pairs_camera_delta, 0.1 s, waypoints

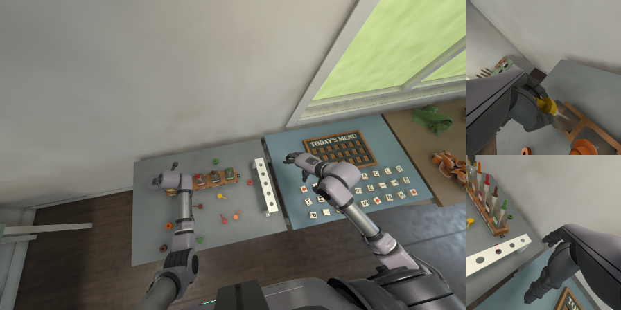R 285 69 722, 0 36 93, -60 -75 29, 96, tips 15 -12 123, 26 105 124, 5 106 125, -16 106 122, -40 102 103. L -365 147 842, 0 37 93, 99 12 -5, 29, tips 15 -25 124, 23 -70 125, 5 -68 125, -11 -40 61, -27 -38 55. Base. Camera 1789, 0 -36 -93

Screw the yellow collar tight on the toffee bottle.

R: position x=+0 y=+0 z=+0 rotation rx=+0.1 ry=-0.2 rz=+0.0 thumb thumb_x=+0 thumb_y=+0 thumb_z=+0 index index_x=+0 index_y=+0 index_z=+0 ring ring_x=+0 ring_y=+0 ring_z=+0 | L: position x=+0 y=+1 z=+1 rotation rx=+0.5 ry=+10.3 rz=+26.6 grip=-14 thumb thumb_x=+4 thumb_y=-37 thumb_z=-15 index index_x=-2 index_y=+21 index_z=-7 middle middle_x=+0 middle_y=+20 middle_z=-9 ring ring_x=+0 ring_y=+0 ring_z=-2 little little_x=+0 little_y=+0 little_z=-1 | base forward=+0 left=+0 turn_left=+0.0
